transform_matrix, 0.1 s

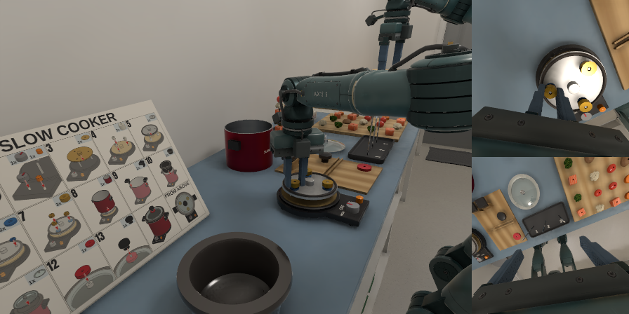R 415 -73 286, 0 0 -100, 0 -100 0, 110. L 423 418 72, 0 0 -100, -62 -79 -1, 22. Base. Camera 73 949 399, 66 -64 -38, -71 -70 -4
right matrix: 1.000 0.000 0.000 0.415 0.000 -1.000 0.000 -0.073 0.000 0.000 -1.000 0.286; gripper: 0.110
left matrix: 0.788 -0.616 0.004 0.423 -0.616 -0.787 0.004 0.418 0.001 -0.006 -1.000 0.072; gripper: 0.022
base: 0.000 0.000 0.000

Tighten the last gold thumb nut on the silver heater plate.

left matrix: 0.389 -0.921 0.006 0.423 -0.921 -0.389 0.011 0.418 -0.007 -0.010 -1.000 0.072; gripper: 0.017
